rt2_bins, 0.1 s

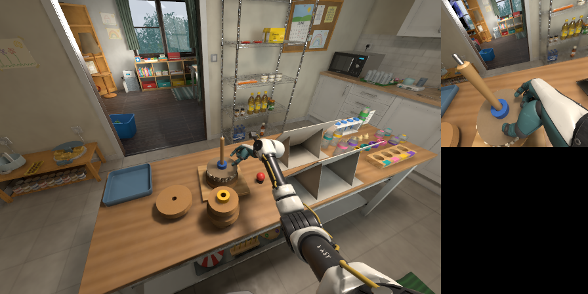R 640 -308 167, 17 72 -68, 94 -32 -10, 44, tips 15 6 124, 15 87 125, 6 44 74, -10 40 66, -22 39 60. Base. Head -20 36. Camera 82 -35 706, 75 -28 -60, -34 -94 0

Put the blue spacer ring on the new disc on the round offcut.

0 130 130 127 127 126 129 138 128 128 128 128 128 128 128 128 128 128 128 128 128 128 128 128 128 128 128 128
